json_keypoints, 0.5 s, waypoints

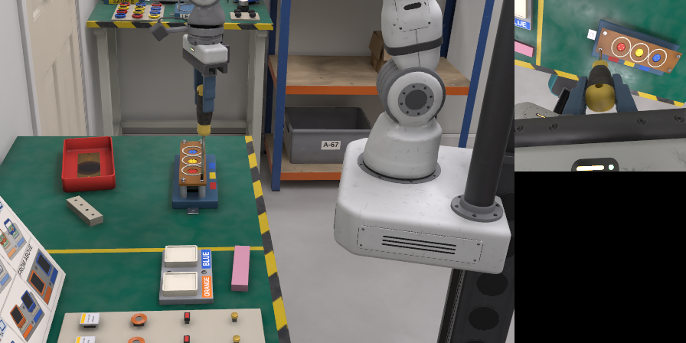R 444 69 227, 1 0 -100, 60 -80 0, 31. Base. Camera 135 1241 691, 15 -88 -45, -98 -19 4
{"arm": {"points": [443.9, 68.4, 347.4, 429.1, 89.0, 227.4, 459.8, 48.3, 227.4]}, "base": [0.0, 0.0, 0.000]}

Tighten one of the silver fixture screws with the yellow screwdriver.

{"arm": {"points": [445.1, 67.7, 353.0, 437.7, 73.9, 232.9, 454.3, 62.0, 233.0]}}
